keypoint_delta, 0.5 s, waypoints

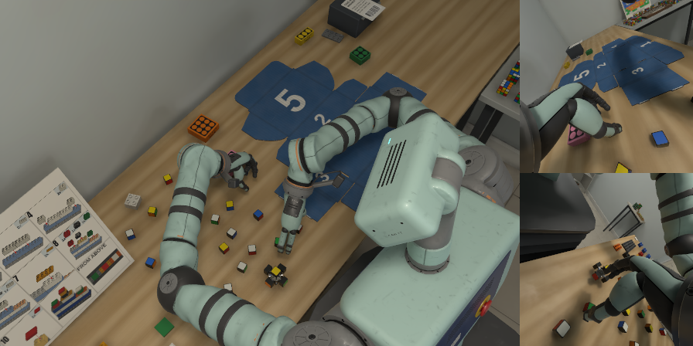R 63 1095 534, 0 100 0, -39 0 -92, 72, tips 13 -3 104, 20 81 105, 5 82 105. L -33 1123 693, 30 94 -17, -47 0 -88, 18, tips 13 -18 105, 13 -60 105, 5 -37 63. Base. Camera 1185, -1 84 54, 100 1 0

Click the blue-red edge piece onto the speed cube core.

R499500499498500496501501504t500500500i500500500m500500500 L499500499501500504497500496t499500499i500500500m500500500 B488630379
